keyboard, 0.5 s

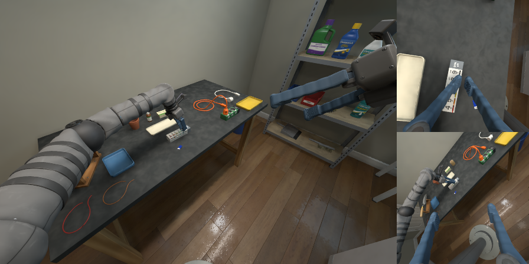R 237 181 302, -46 73 50, 89 41 22, 124. L -88 509 632, 25 95 20, 67 -2 -74, 8. Camera 1435, 0 65 76, 100 0 0

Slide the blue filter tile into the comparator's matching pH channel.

L> a8 f29 s71 k9 q8 j9
